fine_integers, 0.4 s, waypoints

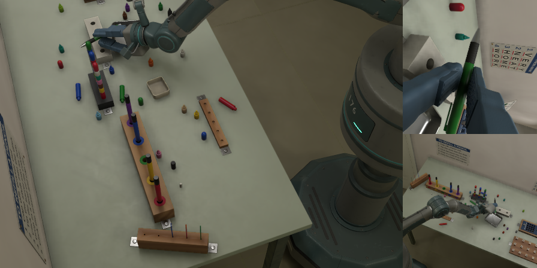R 787 -450 79, 78 -53 -33, 14 -36 92, 12. Base. Camera 755 701 1217, -13 -54 -83, -97 24 -1
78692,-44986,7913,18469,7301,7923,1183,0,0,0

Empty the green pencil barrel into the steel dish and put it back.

78740,-44979,8057,18632,7063,8105,0,1,-55,-1
